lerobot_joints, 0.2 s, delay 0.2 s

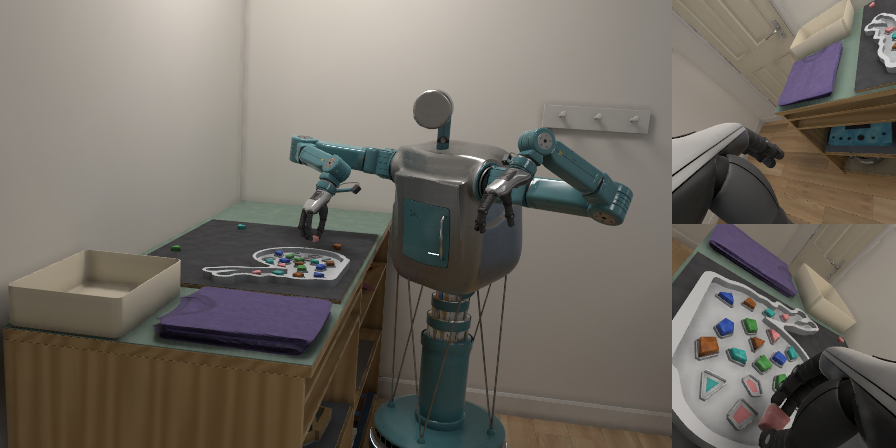R joints 111 54 -100 137 55 -75 80, 455 -167 930, 0 0 -100, 99 15 0, 23, tips 15 27 124, 23 66 125, 6 65 125. L joints 115 104 -67 126 94 -87 23, 370 441 1079, 0 0 -100, -100 0 0, 96, tips 15 12 123, 21 -106 124, 4 -106 125. Torso joints 228. Base. Camera 1696 1480 1406, -61 -76 -21, -78 62 5
{"right_j1.pos": 110.5, "right_j2.pos": 54.4, "right_j3.pos": -100.3, "right_j4.pos": 137.2, "right_j5.pos": 55.0, "right_j6.pos": -75.3, "right_j7.pos": 80.3, "right_grip.pos": 24, "right_thumb_x.pos": 15.2, "right_thumb_y.pos": 26.9, "right_thumb_z.pos": 124.2, "right_index_x.pos": 23.3, "right_index_y.pos": 65.9, "right_index_z.pos": 124.8, "right_middle_x.pos": 6.3, "right_middle_y.pos": 64.9, "right_middle_z.pos": 125.4, "left_j1.pos": 114.6, "left_j2.pos": 103.7, "left_j3.pos": -67.0, "left_j4.pos": 126.2, "left_j5.pos": 94.3, "left_j6.pos": -86.7, "left_j7.pos": 23.4, "left_grip.pos": 100, "left_thumb_x.pos": 15.2, "left_thumb_y.pos": 12.0, "left_thumb_z.pos": 123.1, "left_index_x.pos": 21.2, "left_index_y.pos": -105.7, "left_index_z.pos": 124.2, "left_middle_x.pos": 4.1, "left_middle_y.pos": -106.2, "left_middle_z.pos": 125.3, "t1.pos": 227.9, "forward.pos": 0.0, "left.pos": 0.0, "turn_left.pos": 0.0}

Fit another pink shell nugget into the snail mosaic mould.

{"right_j1.pos": 109.9, "right_j2.pos": 50.9, "right_j3.pos": -99.8, "right_j4.pos": 136.5, "right_j5.pos": 54.1, "right_j6.pos": -79.7, "right_j7.pos": 86.8, "right_grip.pos": 9, "right_thumb_x.pos": 14.2, "right_thumb_y.pos": 30.9, "right_thumb_z.pos": 123.2, "right_index_x.pos": 24.2, "right_index_y.pos": 64.9, "right_index_z.pos": 124.8, "right_middle_x.pos": 6.2, "right_middle_y.pos": 61.9, "right_middle_z.pos": 124.4, "left_j1.pos": 114.6, "left_j2.pos": 103.8, "left_j3.pos": -67.0, "left_j4.pos": 126.2, "left_j5.pos": 94.3, "left_j6.pos": -86.6, "left_j7.pos": 23.4, "left_grip.pos": 100, "left_thumb_x.pos": 15.2, "left_thumb_y.pos": 12.0, "left_thumb_z.pos": 123.1, "left_index_x.pos": 21.2, "left_index_y.pos": -105.7, "left_index_z.pos": 124.2, "left_middle_x.pos": 4.1, "left_middle_y.pos": -106.2, "left_middle_z.pos": 125.3, "t1.pos": 228.0, "forward.pos": 0.0, "left.pos": 0.0, "turn_left.pos": 0.0}
